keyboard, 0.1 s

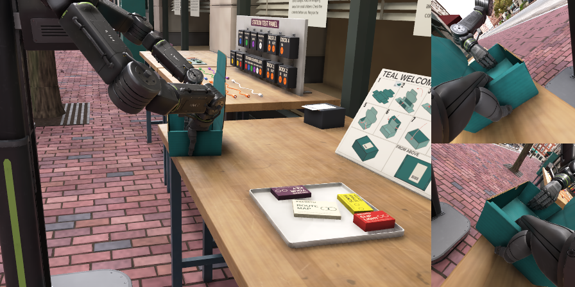R -74 422 1312, -12 99 -12, -29 8 95, 4, tips 13 30 103, 17 47 104, 3 46 103, -10 43 101, -23 46 91. L -99 413 1544, -12 98 -17, -15 15 98, 17, tips 12 -26 103, 16 -55 105, 4 -56 105, -10 -57 102, -23 -57 92. Base. Camera 1236, 0 29 96, 100 -1 0

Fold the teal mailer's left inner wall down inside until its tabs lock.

R> x4 L> i1 x17 thumb 0 -1 -1 index 0 1 0 middle 0 1 0 ring 0 1 0 little 0 1 0
